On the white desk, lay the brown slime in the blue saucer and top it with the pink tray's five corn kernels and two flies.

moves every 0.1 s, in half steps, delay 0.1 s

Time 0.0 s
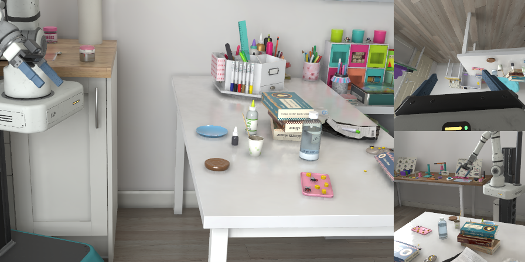C519 R407596611571565473517521596110e367486686

hold
B503500500
B510500500
B520500500
B530500500
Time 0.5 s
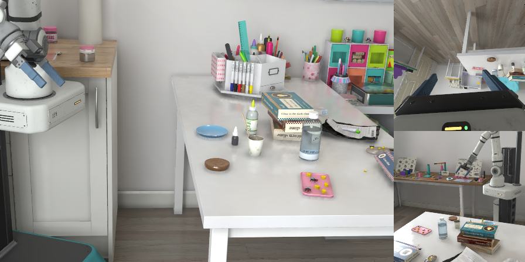C519 R411596610571565473517521596110e371486685

B538500500
B545500500
B550500500
B554500500
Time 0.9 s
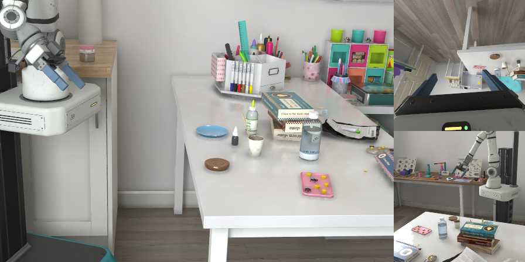C519 R428596605571565473517521596110e388486680

B555500500
B553500500
B549500501
B544500501
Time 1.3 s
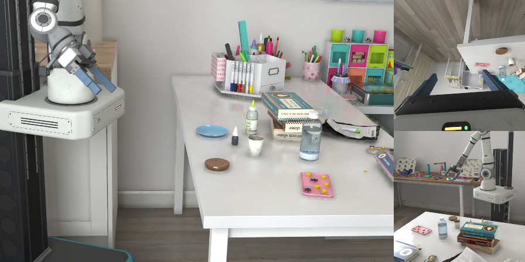C519 R447596599571565473517521596110e404486675

B537500501
B527500501
B517500501
hold
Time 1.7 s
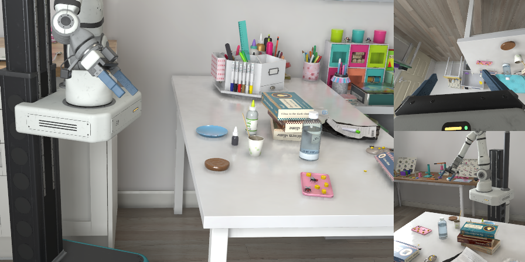C519 R460597595571565473517521596110e419486671

hold
hold
R517498517496488506500 B500500500
R536496536492472513500
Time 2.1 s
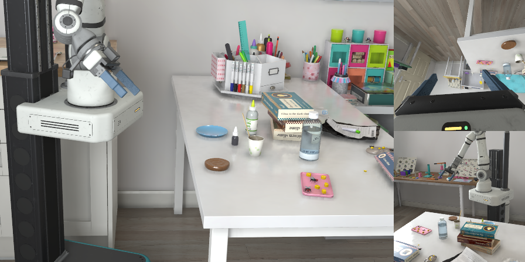C519 R461596595571565473517521596110e421486670

R552492556484452521500
R559490566478436527500
R560492568473426531500
R557492565470422530500
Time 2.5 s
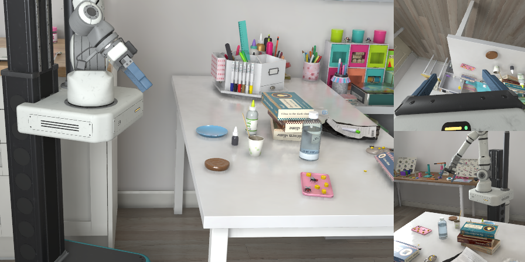C519 R472595607566574490477533592110e421486677

R550494559467422526500
R546492554464422525500
R546492552463420521500
R545492550462420520500
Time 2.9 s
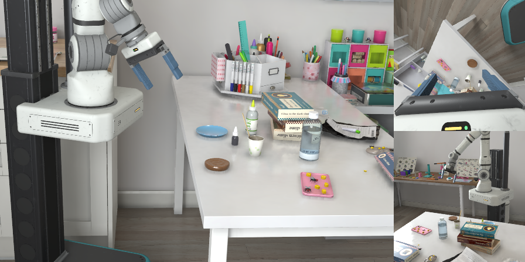C519 R482594619552585504427542554110e420486683

R544494548462422518500
R544492546458422515500
R546492545459422510500
R548492545458422508500
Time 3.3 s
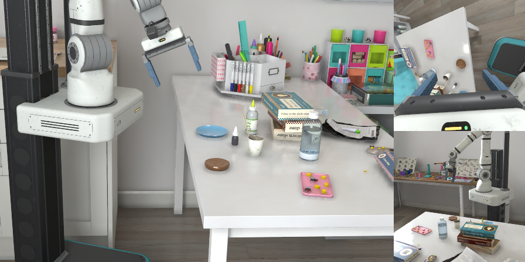C519 R491592629538592503408539493110e417486684

R550490546458422506500
R553488547457422504500
R558488550456422501500
R561488553457424498500
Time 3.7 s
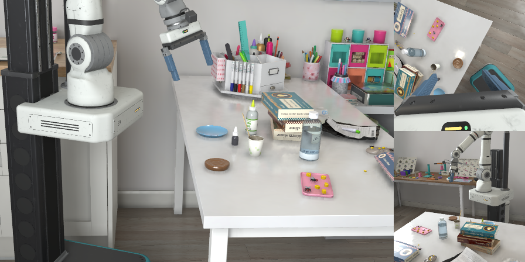C519 R502590638535594495427523435110e415486684

R561488553463434498500
R555488548471446497500
R544492540480460497500
R531492529486474496500
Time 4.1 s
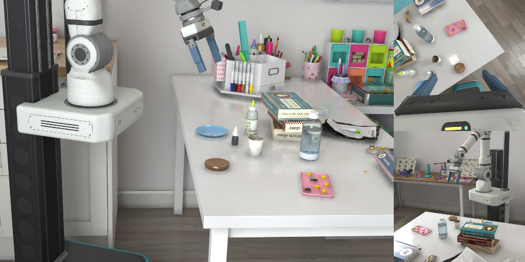C519 R514588649540591488464504407110e415486682

R516496516
R506498504499496498500
hold
hold
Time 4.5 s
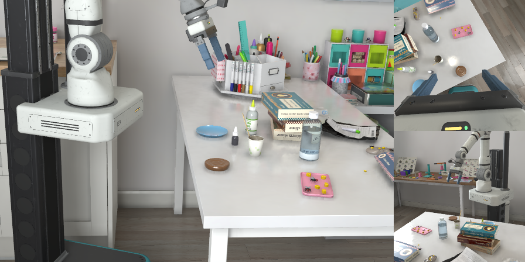C519 R517587652542590488472500404110e415486681

hold
R500504500
R500512500e500512500
R500524500e500526500
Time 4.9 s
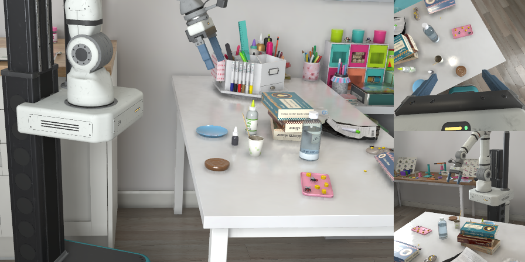C519 R517588652542590488472500404110e416486681

R500532500e498536501
R500538500e500540500
R500546500e504542499
R500554500e508542497
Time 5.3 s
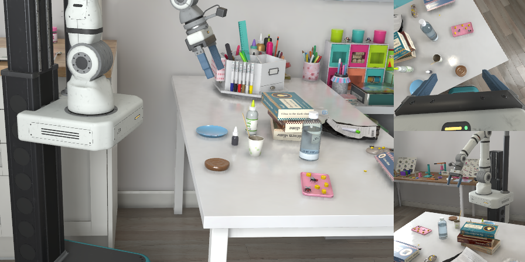C519 R517595652542590488472500404110e416492681

R500552500e506542498
R500546500e502542499
R500540500e500542500
R500538500e498542501
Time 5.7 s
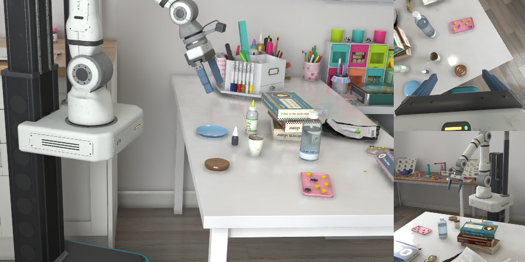C519 R517605652542590488472500404110e417501681

R500540500e500542500
R500540500e500542500
R500540500e500542500
R500542500e500542500
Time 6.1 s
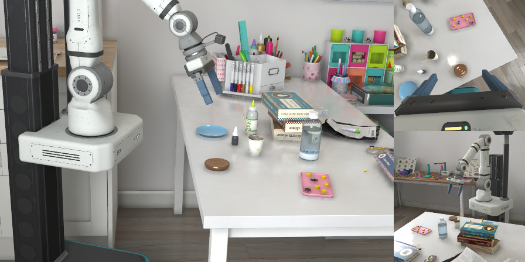C519 R517614652542590488472500404110e417510681

R500542500e500542500
R500542500e500542500
R500540500e498542501
R500542500e500542500
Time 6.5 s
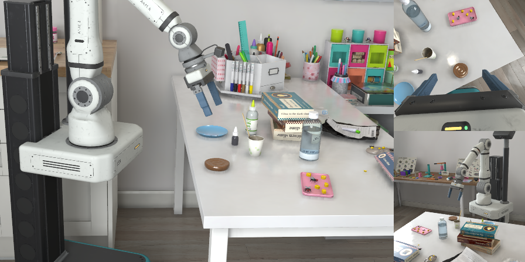C519 R517623652542590488472500404110e417518681

R500540500e500542500
R500540500e498542501
R500540500e498544501
R500542500e500544500
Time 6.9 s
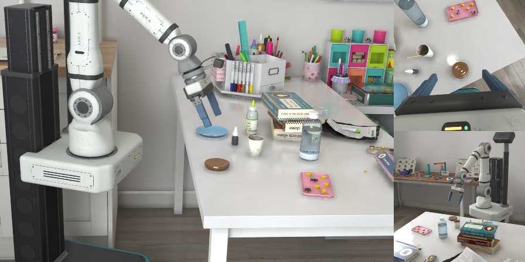C519 R517631652542590488472500404110e417527681

R500542500e500544500
R500544500e500544500
R500544500e500544500
R500544500e502544499
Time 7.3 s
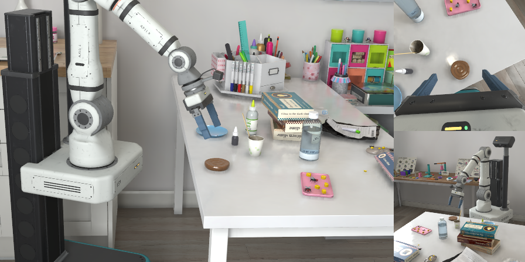C519 R517640652542590488472500404110e416536681

R500542500e500542500
R500542500e500542500
R500538500e498542501
R500532500e494542502
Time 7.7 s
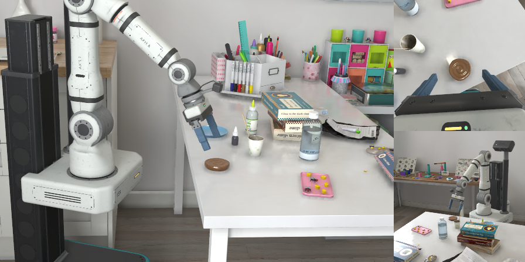C519 R517649652542590488472500404110e417545681

R500522500e492536503
R500514500e496522501
hold
hold
